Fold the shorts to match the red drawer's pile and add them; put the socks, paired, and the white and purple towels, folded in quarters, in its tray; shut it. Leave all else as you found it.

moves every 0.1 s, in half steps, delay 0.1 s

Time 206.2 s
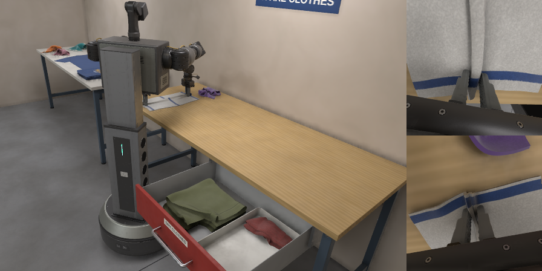C526 R472696829500600500563500423012e487599775 L399696770500600500545500411015e362600809

L498510501
R501512502498500501494 L498510501500500500493
R501512502498500501494 L498510501500500500493
L498510501498500501493
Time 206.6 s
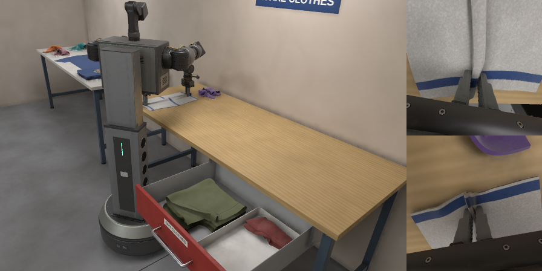C526 R472696829500600500563500423007e487599775 L399696770500600500545500411014e362600810

L498510501498500501500
hold
hold
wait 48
R501502502 L498500501
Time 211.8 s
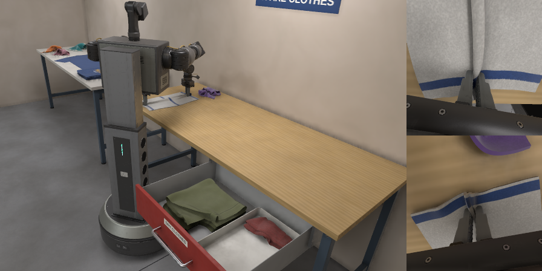C526 R472696829500600500563500423007e486599775 L399696770501600500545500411007e361600810

R500492500 L498492501
R502484501 L498482501
R502474499 L499474498
R500468500 L499468496
